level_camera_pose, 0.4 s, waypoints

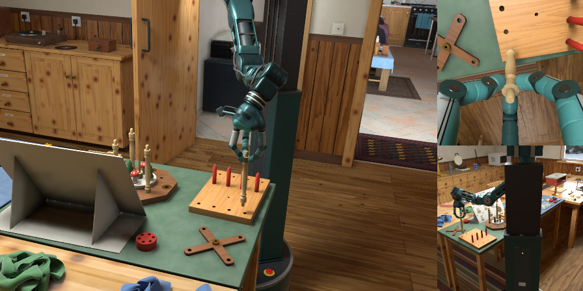R 105 512 1158, 0 100 0, 85 0 53, 14, tips 0 -15 151, 14 8 151, -14 8 151. Base. Camera 1502, 2 38 92, 100 -5 0
R526628540500600500585500553014t500500500i500500500m500500500 B500500500

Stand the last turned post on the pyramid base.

R494625563500600500592500539000t500513494i483490490m517490490
